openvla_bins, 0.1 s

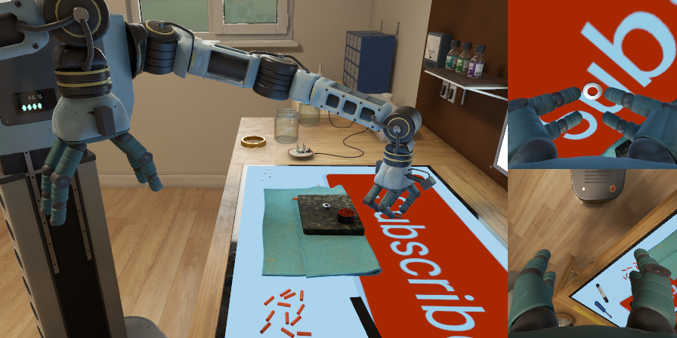R -199 32 515, 1 92 39, 73 -27 62, 112, tips 19 -66 131, 19 66 131, -19 66 131, -19 -66 131. L 316 108 901, 2 92 39, -82 24 -52, 26, tips 19 21 109, 19 -21 109, -19 -21 109, -19 21 109. Camera 449, -1 -92 -39

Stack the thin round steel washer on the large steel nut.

128 128 128 128 128 128 255 128 128 128 128 128 128 128 128 128 128 128 128 128 128 128 128 128 128 61 128 128 128 128 128 128 128 128 128 128 128 128
